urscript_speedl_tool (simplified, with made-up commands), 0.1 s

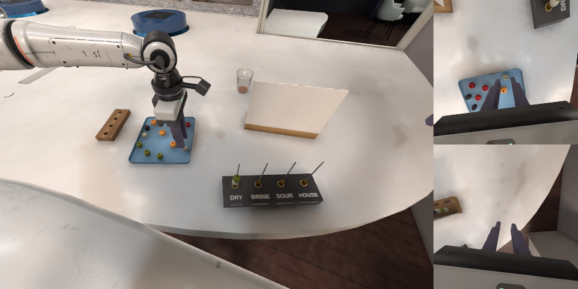R 552 266 287, 0 100 0, 83 0 -55, 30. L -111 385 336, 0 100 0, -7 0 -100, 30. Base. Head 20 51. Camera 443, 0 77 63, 100 0 0

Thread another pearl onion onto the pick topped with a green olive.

right: speedl(in_tool([0.000, 0.000, 0.000, 0.00, 0.00, 0.00]), a=5)
right: rq_move(195)
left: speedl(in_tool([-0.002, 0.001, 0.088, -0.01, 0.01, -0.05]), a=5)
left: rq_move(196)
set_base([0.000, 0.000, 0.00])
set_head([0.00, 0.00])
